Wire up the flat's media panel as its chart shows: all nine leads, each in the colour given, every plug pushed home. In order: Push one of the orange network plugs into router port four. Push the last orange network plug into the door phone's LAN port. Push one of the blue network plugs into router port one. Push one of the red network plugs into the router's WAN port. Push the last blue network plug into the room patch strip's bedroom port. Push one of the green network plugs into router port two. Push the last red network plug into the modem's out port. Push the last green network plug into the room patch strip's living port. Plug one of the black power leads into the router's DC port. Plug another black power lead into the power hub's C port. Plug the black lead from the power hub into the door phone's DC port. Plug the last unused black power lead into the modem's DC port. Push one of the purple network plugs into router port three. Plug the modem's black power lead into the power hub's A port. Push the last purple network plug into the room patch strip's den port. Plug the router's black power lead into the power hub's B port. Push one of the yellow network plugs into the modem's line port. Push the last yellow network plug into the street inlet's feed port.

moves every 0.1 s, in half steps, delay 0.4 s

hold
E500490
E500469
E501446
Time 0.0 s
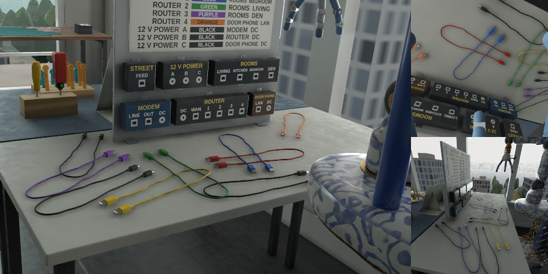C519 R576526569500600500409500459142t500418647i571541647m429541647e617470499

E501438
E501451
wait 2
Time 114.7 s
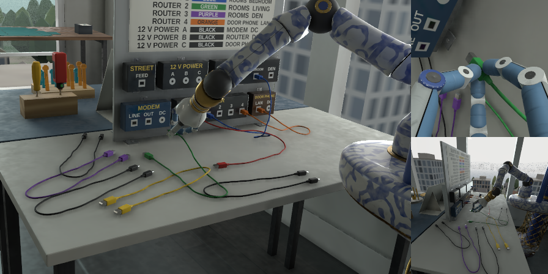C519 R485608583455570555545571445007t500493645i513505646m487505646e578517565

R521496492t500510495i478492487m522492486
R544492484t500510495i477491486m523491486
R572488481502502501500t500510494i476491485m524491485
R592486483502504501500t500510494i475490484m525491484
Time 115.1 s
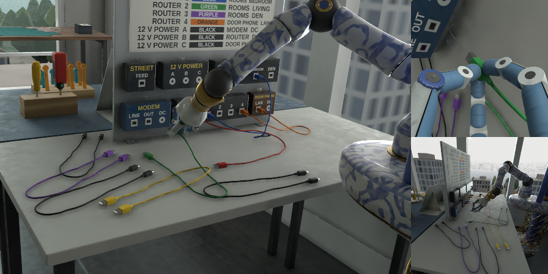C519 R486607583455571555545571445007t500493645i513505646m487505646e578516565

R603484497502504501500
R604482514504504501500i475491483
R600482529504504501500m526491483
R596482543502506501500
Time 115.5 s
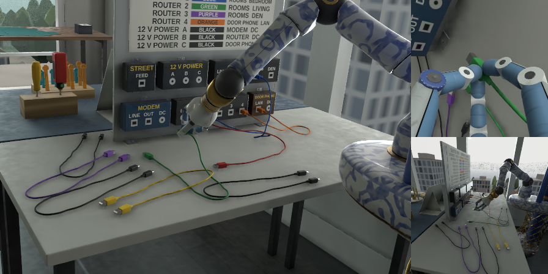C519 R495606580455570555544571446005t500495644i513505646m488505645e582510565

R593480552502506501500
R587480561504506501500i474491483
R575486572
R561494582502504499500t500509495m526492483
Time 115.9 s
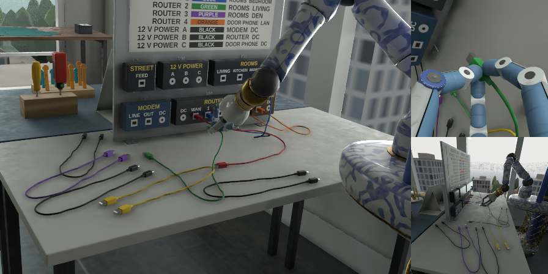C519 R518603582455568558542573446005t500495644i512505645m488505645e594497566

R533506593504506499500i474492483m527492483
R501514598504506501500
R472524596
R455528589502502501500i475492484
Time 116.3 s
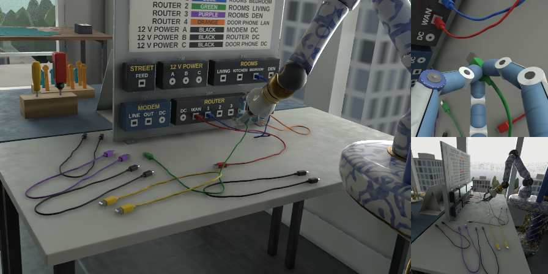C519 R537599596456566561539575446005t500495644i512505645m488505645e608489568

R453526576t500508495m527493483
R459522563i474492483
R470514545
R479508529
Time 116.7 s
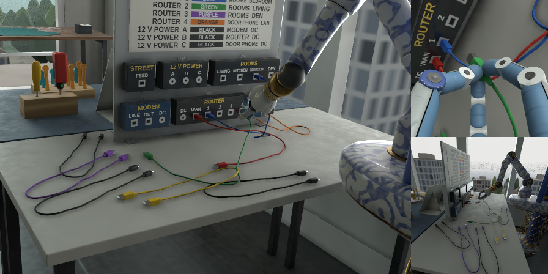C519 R538602617459565563537576446005t500495644i512505645m488505645e610494576

R488504513t500507496
hold
Ri474493483
hold
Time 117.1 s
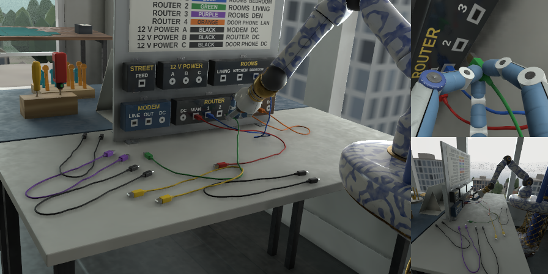C519 R529607632459565564537576446005t500495644i512505645m488505645e605503582

R500500500
R496500505503500505500t500506497
R493500510504500507500
R492500512
R493498510
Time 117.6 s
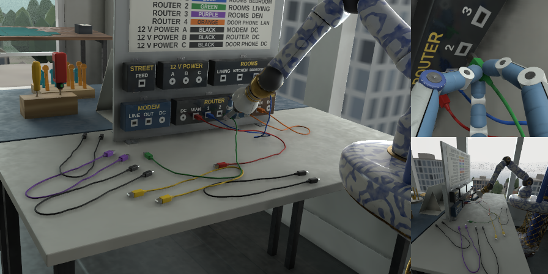C519 R528607633459565564536576447005t500495644i512505645m488505645e605504583

R495498509
R495500509t500506497i473493483
R495500511
R495500511t500505497m528493482
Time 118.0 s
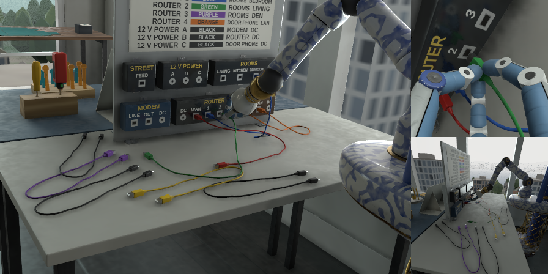C519 R527607635457562565534578448005t500495644i512505645m488505645e605506585

R495500511m528494482
Rt500504498
hold
Rt500503499i474490483m529494482
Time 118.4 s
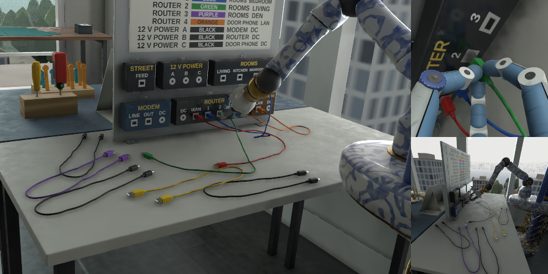C519 R525607637457562565534578448005t500495644i512506645m488505645e604506585

hold
R503500503
R506500495
R504502493t499503498m529494481
R502502492i474491482
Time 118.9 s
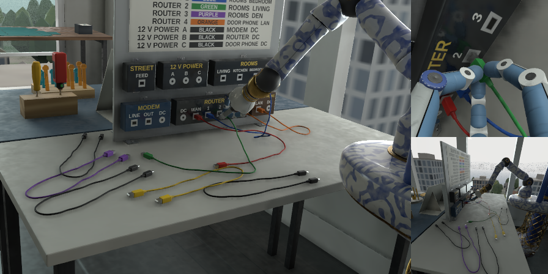C519 R525607637457563565534578448005t500496644i511508645m487506645e604507585

hold
hold
R497500503i473492482
R494500507
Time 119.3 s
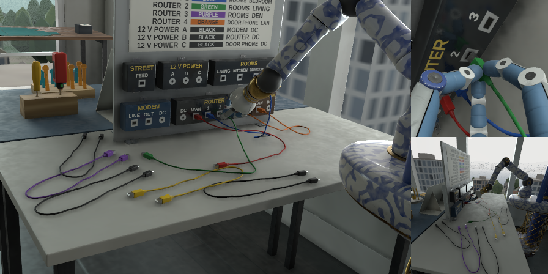C519 R526607636457562565534578448005t500495644i512506645m487505645e604506585

R493500510t499503499
R495500511
R498500508
R498500506
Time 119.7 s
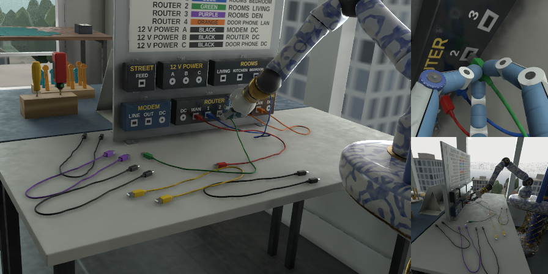C519 R525608636457562565534578448005t500495644i512506645m488505645e604506585

hold
hold
R496500507t499506497i467488475m535490474
R495500511t499507496i466488473m536489472
R494500513t499507496i467489474m535490474
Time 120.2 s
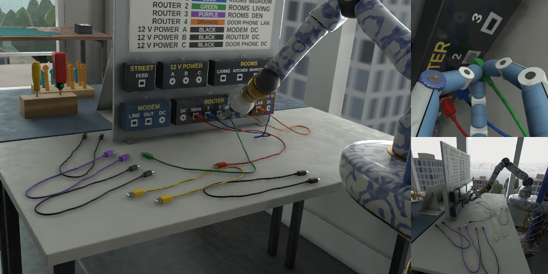C519 R525608637457562565534578448005t500495644i512506645m488506645e604507585

R494500513t499506497i468489476m534491476
R491502516
R491502518t499505498
R491502518t499504498m534490475
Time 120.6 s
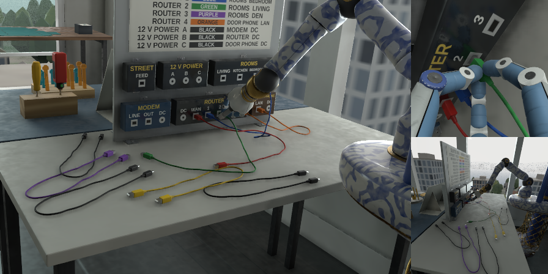C519 R524607638457562565534578448005t500495644i512506645m488506645e604507585

Rt500516489i473485480m527484480
hold
Rt500515489
Rt500514490i472485479m528485479
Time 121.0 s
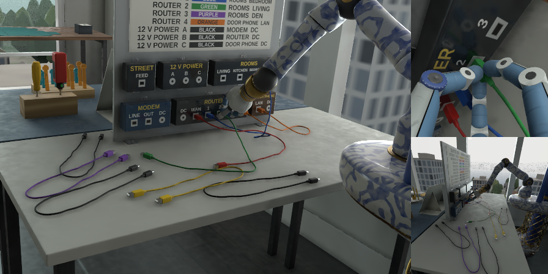C519 R523607639457563565534578448005t500496644i512506645m488507645e603508586

R495502509t500509494i481489488m519490488
R501502502t500502499i495497498m505497498
R506502495t500499500i501500500m499500500
R504500495t500499500i501501500m500501500
R503500497t500499500i501501500m500501500
R504500495t500498499i501502499m499502499
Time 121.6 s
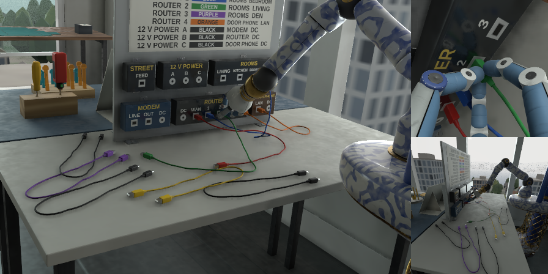C519 R523607639457562565534578448004t500497643i512506645m488506645e603508586

R508496488t500489501i506505500m495505500
R515484475t500483502i507505501m492507500
R526470462500494500500t500487503i505504501m494504501
R539458445500478500500t500493502i501501501m499501501
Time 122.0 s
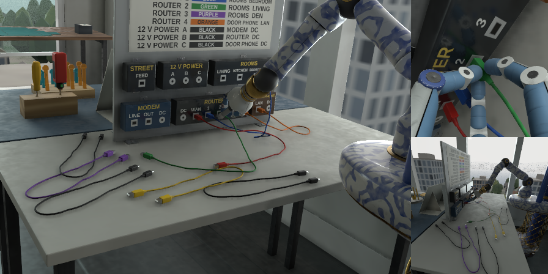C519 R524607639457562565534578448009t500495644i515507646m485507646e604508586

R547452430498462499500
R548460429496452499500
R543472431497448497500
R530484432497448497500t500499500
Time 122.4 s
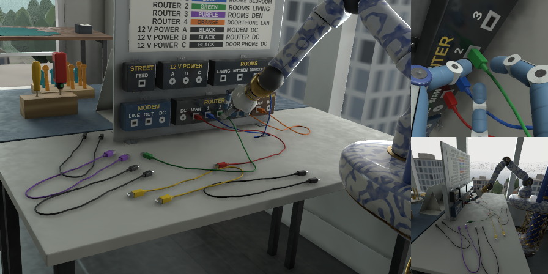C519 R527604633455562565535578449029t500480645i520511646m479512646e607503584

R516494432497448497500
R503502434497446497500
R492504435499446498500
R483508437499446498500
